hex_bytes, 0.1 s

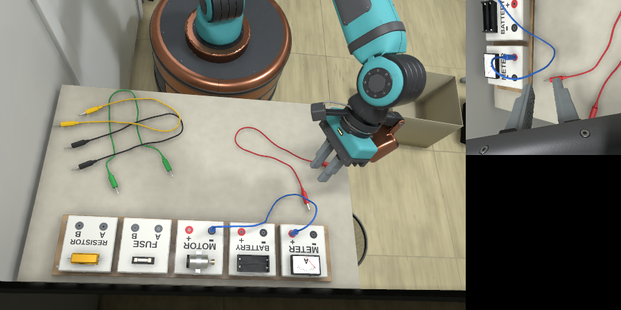R 259 652 232, -25 89 -39, -24 34 91, 25. Camera 789, 11 92 36, 99 -12 0

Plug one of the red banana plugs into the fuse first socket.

7797EE8117788556FCC4A
